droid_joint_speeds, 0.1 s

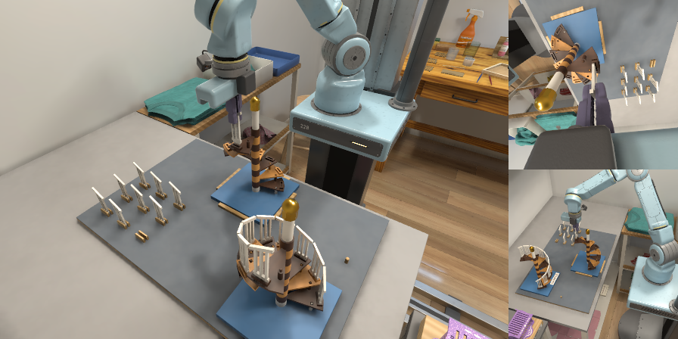R joints 45 37 58 103 -54 73 -84, 540 -44 283, -2 1 -100, 100 -1 -2, 3. Torso joints 579. Base. Camera 939 286 566, -63 -45 -64, -57 82 -1

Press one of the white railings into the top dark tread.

[0.00, 0.00, 0.00, 0.00, 0.00, 0.00, 0.00, 0.99, 0.000, 0.000, 0.000, 0.00]
